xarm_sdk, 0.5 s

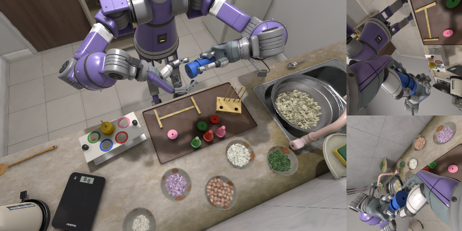R 466 -30 398, -17 99 0, 66 11 -75, 60, tips 15 9 124, 24 84 125, 6 85 125, -10 40 66. L 460 3 399, 11 -99 -2, 77 7 63, 32, tips 15 -23 124, 24 -69 125, 5 -70 125, -10 -43 56. Base. Camera 806 -199 855, -42 13 -90, 34 94 -2
right.set_servo_cartesian([465.7, -29.7, 397.6, -90.0, -41.7, 9.8])
right.set_gripper_position(532)
right.move_thumb(15.3, 9.2, 124.4)
right.move_index(23.8, 83.9, 125.2)
right.move_middle(6.4, 84.6, 125.5)
right.move_ring(-9.8, 40.0, 66.0)
left.set_servo_cartesian([459.6, 2.9, 398.9, 91.9, 50.7, 7.8])
left.set_gripper_position(279)
left.move_thumb(15.2, -23.3, 123.7)
left.move_index(24.4, -69.3, 125.4)
left.move_middle(5.0, -70.3, 125.1)
left.move_ring(-10.0, -42.9, 55.5)
base.move(0.0, 0.0, 0.0)

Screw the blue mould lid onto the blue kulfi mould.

right.set_servo_cartesian([465.8, -29.6, 398.3, -88.8, -66.0, 8.9])
right.set_gripper_position(414)
right.move_thumb(15.4, 16.5, 124.4)
right.move_index(23.8, 76.3, 125.2)
right.move_middle(6.4, 77.0, 125.5)
right.move_ring(-9.8, 40.4, 65.6)
left.set_servo_cartesian([459.2, 2.4, 399.4, -77.3, 80.0, -160.7])
left.set_gripper_position(148)
left.move_thumb(18.0, -62.3, 107.8)
left.move_index(21.4, -48.1, 118.3)
left.move_middle(5.6, -48.4, 115.4)
left.move_ring(-10.0, -43.0, 55.4)
base.move(-0.1, -0.2, 0.0)
